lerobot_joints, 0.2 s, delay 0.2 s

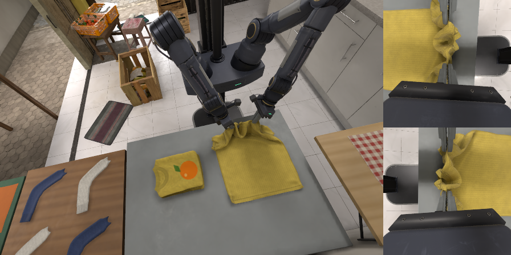R joints -10 43 -2 117 10 15 -98, 414 -55 108, 8 37 -92, 99 8 12, 2. L joints 3 43 12 117 -25 16 -67, 415 66 108, 9 -37 -92, -99 8 -13, 2. Torso joints 572. Base. Camera 866 -241 911, -53 -1 -85, 20 97 -14
{"right_j1.pos": -10.1, "right_j2.pos": 43.2, "right_j3.pos": -2.0, "right_j4.pos": 117.1, "right_j5.pos": 10.3, "right_j6.pos": 14.7, "right_j7.pos": -97.8, "right_grip.pos": 2, "left_j1.pos": 3.0, "left_j2.pos": 43.2, "left_j3.pos": 11.9, "left_j4.pos": 117.5, "left_j5.pos": -25.1, "left_j6.pos": 15.9, "left_j7.pos": -67.5, "left_grip.pos": 2, "t1.pos": 571.9, "forward.pos": 0.0, "left.pos": 0.0, "turn_left.pos": 0.0}

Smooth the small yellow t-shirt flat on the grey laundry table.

{"right_j1.pos": -9.2, "right_j2.pos": 44.3, "right_j3.pos": -1.4, "right_j4.pos": 117.7, "right_j5.pos": 9.9, "right_j6.pos": 13.2, "right_j7.pos": -98.4, "right_grip.pos": 0, "left_j1.pos": 2.4, "left_j2.pos": 44.1, "left_j3.pos": 10.6, "left_j4.pos": 118.4, "left_j5.pos": -25.8, "left_j6.pos": 13.9, "left_j7.pos": -67.0, "left_grip.pos": 0, "t1.pos": 571.9, "forward.pos": 0.0, "left.pos": 0.0, "turn_left.pos": 0.0}
